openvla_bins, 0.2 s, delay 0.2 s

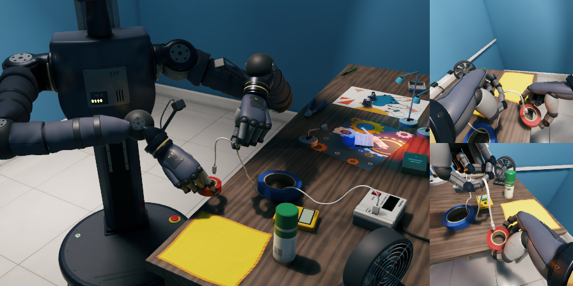R -18 102 1092, 51 58 63, 49 40 -77, 37, tips 15 12 124, 15 81 126, 7 45 62, -10 43 56, -22 42 50. L 45 16 1027, -35 91 21, -14 -27 95, 0, tips 18 -39 106, 20 -51 108, 7 -45 63, -10 -43 56, -22 -41 51. Camera 652, -2 -88 -47

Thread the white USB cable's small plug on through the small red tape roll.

129 118 123 128 128 128 56 128 128 128 128 128 128 128 128 128 128 128 128 128 128 128 128 131 130 128 128 128 0 128 128 128 128 128 128 128 128 128 128 128 128 128 128 128
